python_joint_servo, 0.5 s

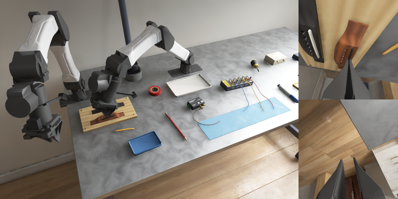R joints -17 9 91 59 89 4, 408 -401 143, 36 -10 -93, 34 94 4, 22. L joints 65 50 54 49 79 -20, 271 -205 35, 0 -48 -88, 100 3 -2, 2. Camera 903 -265 699, -68 27 -68, 38 93 0
right.servo_j([-0.298, 0.149, 1.585, 1.022, 1.554, 0.064])
right.gripper.move(0.022)
left.servo_j([1.140, 0.877, 0.943, 0.860, 1.371, -0.347])
left.gripper.move(0.002)

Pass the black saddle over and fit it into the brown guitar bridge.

left.servo_j([1.141, 0.886, 0.925, 0.875, 1.371, -0.346])
left.gripper.move(0.017)
